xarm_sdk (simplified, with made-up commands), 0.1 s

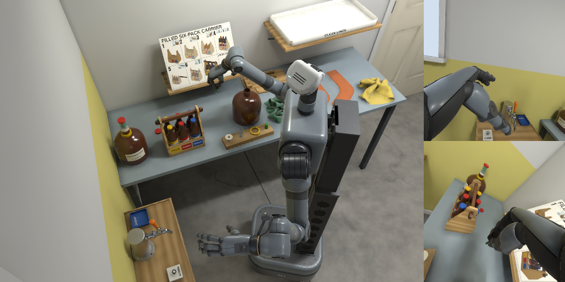R 490 -364 325, 0 -1 -100, 99 11 0, 0, tips 17 39 123, 24 49 124, 6 58 124, -14 43 56. L 313 513 457, 70 -46 -55, -69 -64 -34, 96, tips 17 13 122, 29 -106 123, 6 -107 125, -18 -107 121. Base. Camera 160 993 1565, 17 -61 -77, -98 -20 -6
right.set_servo_cartesian([489.9, -364.1, 325.4, -179.9, 0.5, 96.5])
right.set_gripper_position(0)
right.move_thumb(16.7, 38.9, 123.2)
right.move_index(23.6, 48.6, 124.1)
right.move_middle(5.6, 58.3, 124.5)
right.move_ring(-13.6, 42.9, 56.2)
left.set_servo_cartesian([313.0, 513.0, 457.2, -148.3, -49.4, -72.4])
left.set_gripper_position(850)
left.move_thumb(16.8, 12.7, 122.0)
left.move_index(29.1, -106.0, 123.5)
left.move_middle(5.6, -106.9, 124.6)
left.move_ring(-18.0, -107.0, 121.0)
base.move(0.0, 0.0, 0.0)

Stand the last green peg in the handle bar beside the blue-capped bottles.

right.set_servo_cartesian([525.5, -320.4, 322.3, -180.5, 0.2, 101.0])
right.move_thumb(18.7, 50.8, 119.2)
right.move_index(23.6, 43.6, 122.2)
right.move_middle(5.6, 50.5, 120.7)
right.move_ring(-13.4, 42.5, 56.5)
left.set_servo_cartesian([313.1, 512.9, 457.2, -148.3, -49.5, -72.5])
